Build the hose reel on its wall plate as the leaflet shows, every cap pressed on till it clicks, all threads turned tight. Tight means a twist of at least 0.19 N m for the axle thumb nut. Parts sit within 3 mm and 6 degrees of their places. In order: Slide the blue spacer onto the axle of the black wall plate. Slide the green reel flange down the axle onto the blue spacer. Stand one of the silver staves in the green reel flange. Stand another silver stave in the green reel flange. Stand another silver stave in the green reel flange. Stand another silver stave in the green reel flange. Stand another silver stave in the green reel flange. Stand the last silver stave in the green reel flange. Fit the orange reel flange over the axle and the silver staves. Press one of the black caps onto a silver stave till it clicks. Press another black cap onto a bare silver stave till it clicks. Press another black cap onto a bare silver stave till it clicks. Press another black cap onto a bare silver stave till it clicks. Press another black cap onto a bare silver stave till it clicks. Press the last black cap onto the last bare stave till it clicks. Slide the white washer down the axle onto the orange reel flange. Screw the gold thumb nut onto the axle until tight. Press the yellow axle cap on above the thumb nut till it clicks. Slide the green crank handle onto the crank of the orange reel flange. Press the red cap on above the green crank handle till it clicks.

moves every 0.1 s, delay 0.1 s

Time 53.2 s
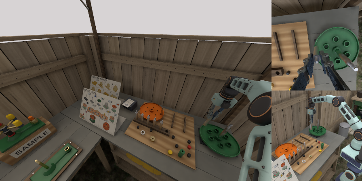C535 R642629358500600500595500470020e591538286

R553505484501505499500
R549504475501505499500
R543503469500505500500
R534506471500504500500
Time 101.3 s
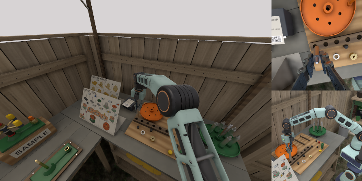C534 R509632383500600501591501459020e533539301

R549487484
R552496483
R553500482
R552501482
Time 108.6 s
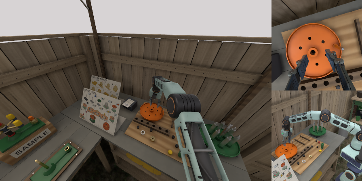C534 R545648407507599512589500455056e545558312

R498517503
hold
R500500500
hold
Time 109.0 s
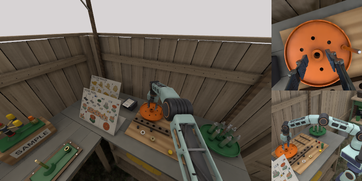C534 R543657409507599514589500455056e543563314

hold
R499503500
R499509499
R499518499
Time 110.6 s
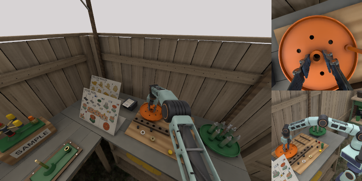C534 R542665408507599514589500455039e543567315

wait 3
R504485497
R511470493
R523460486501499500500
R533461479
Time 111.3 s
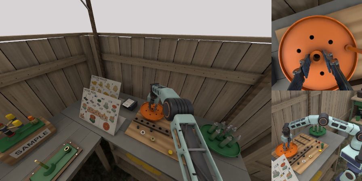C535 R544660407507599514589500455039e544561313

R540465476
R542469474
R543473473
R544474473499499500500
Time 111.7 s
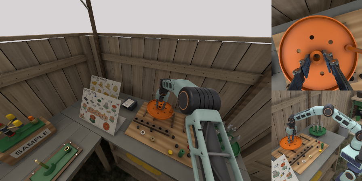C535 R560645397506599515589501455039e553543304

R544475473
R545475473
R544475472
R544476472
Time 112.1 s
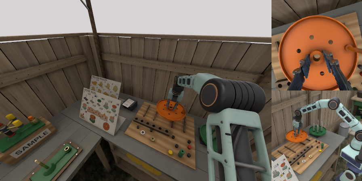C535 R579634386506599515590501456039e562532294

R544477473500499499500
R545476473
R545476473
R545478473499500500500
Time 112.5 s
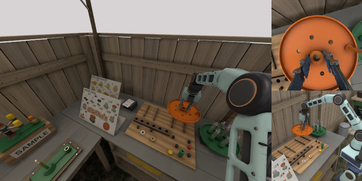C535 R599624374506599515590501457039e569524284

R545481472
R547481472
R547484471
R547486471
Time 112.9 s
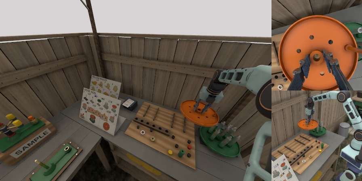C534 R619616362505599514590501457039e576521276

R547491471500499499500
R549494471
R548498471
R547501472
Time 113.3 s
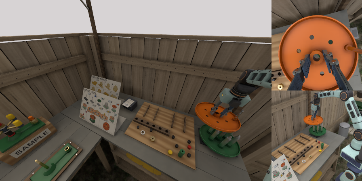C534 R639612350505599514591501459039e584521271

R539505476
R528508482
R514505491
hold
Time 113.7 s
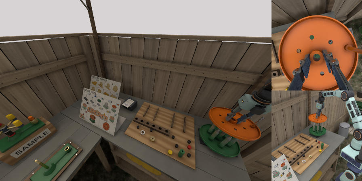C534 R656614339505599515591501458039e592524268

hold
hold
R500499500
R500501500
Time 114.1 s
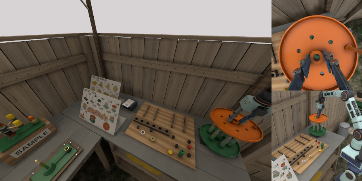C534 R657615339506599514591501458039e592524268

R500504500
R500509500500499500500
R500514500
R500516499
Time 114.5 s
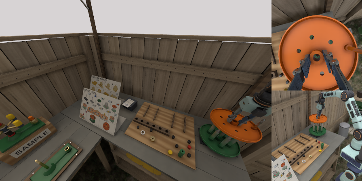C534 R657617339506599514591501459039e593525268

R500515499
R500515500
R500516500
R500516500
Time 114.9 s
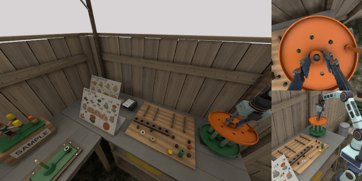C534 R657624339505599514591501459039e594526269

R500515501
R500515500
R500514501
R500508501
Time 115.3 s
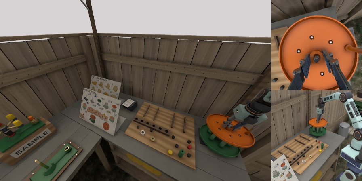C534 R657632339505599514591501459039e596528271

R500502501
hold
hold
R500500501500500500515
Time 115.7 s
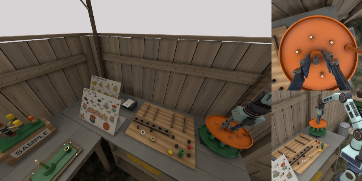C534 R657634339505599514591501459039e596529271

hold
hold
hold
R500500499
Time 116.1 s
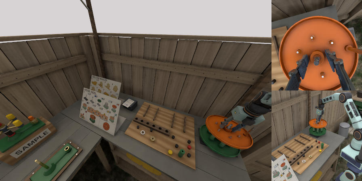C534 R657634339505599514591501459054e596529271

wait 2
R498487497
R494476493500500501483
R483474482499500501500
R472482472497500501500
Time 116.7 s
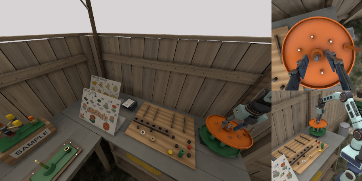C534 R656629338505599514591501459054e594526269

R464489466497500501500
R459497466497500501500
R455505473497500501500
R452510483497500502500
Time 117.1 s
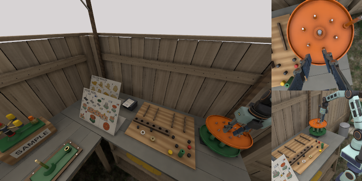C534 R642624324504599511591501459037e583515260

R452515498497500502500
R454519511497500502500
R457524522496500502500
R462528526
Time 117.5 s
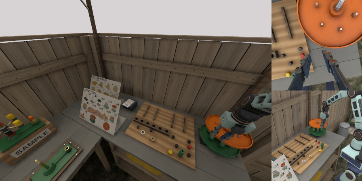C534 R622629322503600508591501459037e575510259

R469535525497500501500
R474541520497500502500
R481546515498500502500
R487548510499500501500
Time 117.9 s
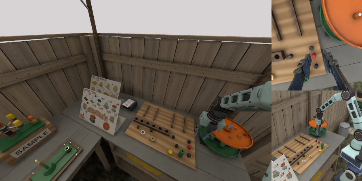C534 R608644332501600502591500459037e575517271

R493542506499500501500
R497532503
R500517500500500500500
R500506499
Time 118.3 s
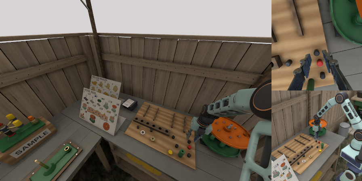C535 R604662335499600500591500459037e579526281

hold
hold
R499502500
R498506500
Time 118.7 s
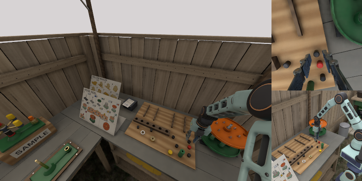C534 R604664335500600500591500459037e579526282

R499513500
R500517500
R500513500
hold
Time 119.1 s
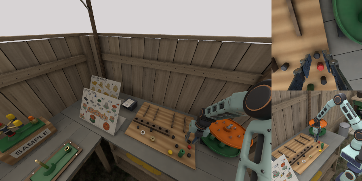C534 R603669335500600500591500459037e580529285

hold
R500500500500499500463
hold
hold
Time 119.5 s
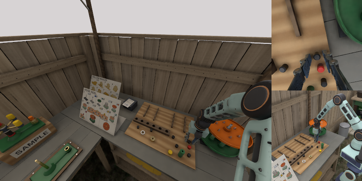C534 R603670335500600500591500459037e580530285

hold
hold
hold
hold
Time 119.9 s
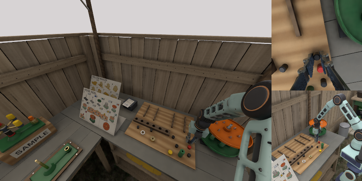C534 R603670335500600500591500460020e580530285

hold
R501484500
R502466500
R506453500
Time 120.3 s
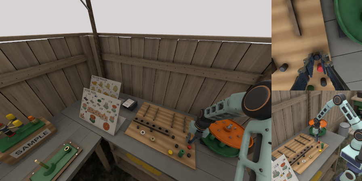C535 R603667335500600500591500460020e580528284

R512448501
R518447501
R524449502
R529452503
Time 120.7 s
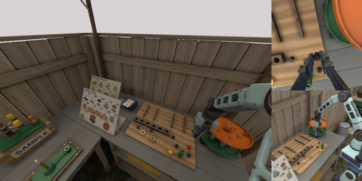C534 R608646335500600500591500460020e577519274

R534456503500500500500
R538459503
R542462504
R546467504
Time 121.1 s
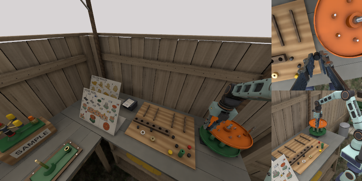C534 R622626337500600501591500460020e579517269

R549471505
R552477505
R554484505
R556494505
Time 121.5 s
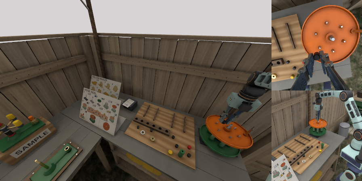C534 R643613339499600500591501460020e588524272

R555504506501500499500
R550519505
R542532504
R527537504
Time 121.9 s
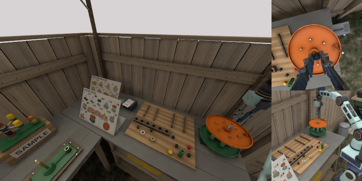C534 R665614341499600501591501459020e602541279

R512533502
R504519501
hold
hold
